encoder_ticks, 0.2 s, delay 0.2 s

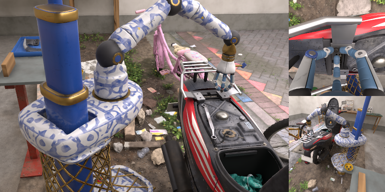R joints 10 55 -33 76 31 58 110, 549 -277 64, -1 0 -100, -93 -36 1, 19, tips 0 -18 146, 15 8 146, -15 8 146. Torso joints 476. Base. Camera -671 -775 705, 68 55 -49, 64 -76 3
2167,2677,1678,2915,2404,2707,3303,19,0,-18,146,15,8,146,-15,8,146,476,0,0,2048

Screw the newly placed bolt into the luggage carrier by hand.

2242,2644,1813,2914,2273,2678,2750,20,0,-18,146,16,9,146,-16,9,146,476,0,0,2048
